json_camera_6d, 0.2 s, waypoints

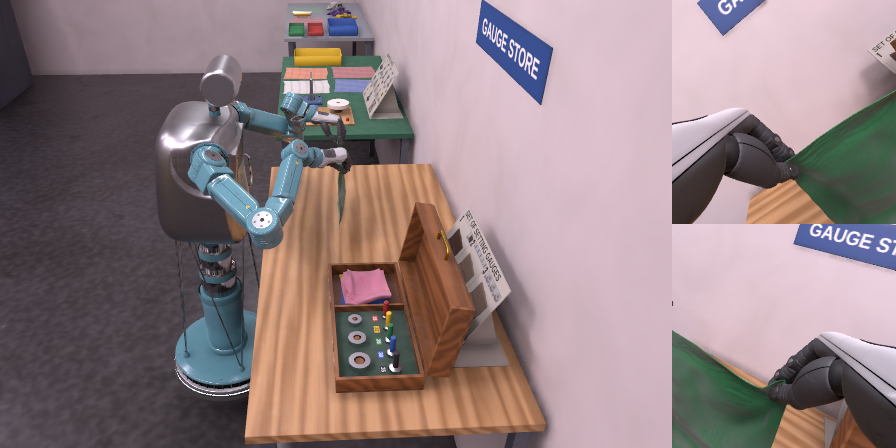R 24 -185 1858, 30 43 85, 91 -39 -12, 0, tips 17 43 125, 23 53 126, 5 47 125. L 14 -304 2049, 40 82 40, -91 37 17, 0, tips 15 -41 125, 24 -50 125, 8 -49 125. Base. Camera 1143, 0 -84 -53
{"right": {"position": [0.024, -0.185, 1.858], "rotation": [-0.280, -0.812, 0.511, 0.913, -0.390, -0.120], "gripper": 0.000, "thumb": [0.017, 0.043, 0.125], "index": [0.023, 0.053, 0.126], "middle": [0.005, 0.047, 0.125]}, "left": {"position": [0.014, -0.304, 2.049], "rotation": [0.005, 0.436, -0.900, -0.915, 0.366, 0.172], "gripper": 0.000, "thumb": [0.015, -0.041, 0.125], "index": [0.024, -0.050, 0.125], "middle": [0.008, -0.049, 0.125]}, "base": [0.000, 0.000, 0.000]}

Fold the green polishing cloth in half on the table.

{"right": {"position": [0.004, -0.159, 1.874], "rotation": [-0.339, -0.839, 0.425, 0.913, -0.402, -0.064], "gripper": 0.000, "thumb": [0.017, 0.066, 0.115], "index": [0.021, 0.040, 0.121], "middle": [0.005, 0.037, 0.119]}, "left": {"position": [-0.006, -0.275, 2.068], "rotation": [0.017, 0.462, -0.887, -0.936, 0.320, 0.149], "gripper": 0.000, "thumb": [0.018, -0.065, 0.115], "index": [0.021, -0.038, 0.120], "middle": [0.005, -0.038, 0.119]}, "base": [0.000, 0.000, 0.000]}
